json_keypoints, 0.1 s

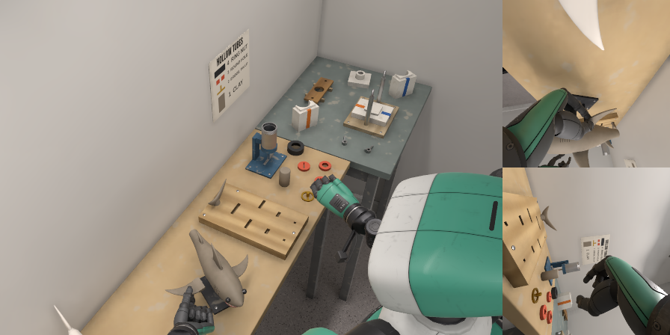R 506 -218 134, 74 -48 -47, 67 52 53, 16, tips 15 25 124, 15 68 126, 6 44 74, -10 40 66, -22 39 59. L 453 230 95, 83 -55 1, 10 17 98, 0, tips 15 -39 124, 16 -55 126, 7 -45 63, -10 -43 56, -22 -42 51. Base. Camera -103 437 1056, 59 -41 -69, -57 -82 -1
{"right": {"points": [417.1, -160.6, 191.0, 493.9, -227.1, 124.6, 518.0, -208.6, 143.6], "thumb": [14.8, 25.1, 124.0], "index": [15.4, 67.8, 125.6], "middle": [6.4, 43.9, 74.2], "ring": [-10.2, 39.9, 66.2], "little": [-21.7, 38.8, 59.5]}, "left": {"points": [353.1, 296.5, 93.7, 454.1, 231.9, 105.0, 452.1, 228.4, 85.5], "thumb": [15.0, -39.1, 124.5], "index": [16.1, -55.2, 125.5], "middle": [6.5, -45.2, 62.6], "ring": [-9.9, -42.6, 56.0], "little": [-22.0, -41.7, 51.2]}, "base": [0.0, 0.0, 0.000]}

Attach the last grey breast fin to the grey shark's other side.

{"right": {"points": [417.0, -160.8, 191.1, 493.9, -227.1, 124.8, 517.8, -208.8, 143.6], "thumb": [14.6, 25.0, 124.0], "index": [15.3, 67.8, 125.5], "middle": [6.4, 43.9, 74.3], "ring": [-10.2, 39.8, 66.1], "little": [-21.4, 38.8, 59.5]}, "left": {"points": [353.6, 296.9, 93.8, 454.0, 231.5, 105.0, 452.0, 228.0, 85.5], "thumb": [16.0, -52.0, 119.7], "index": [18.0, -42.8, 120.8], "middle": [6.5, -45.1, 62.4], "ring": [-10.0, -42.8, 55.7], "little": [-21.7, -41.7, 51.2]}}
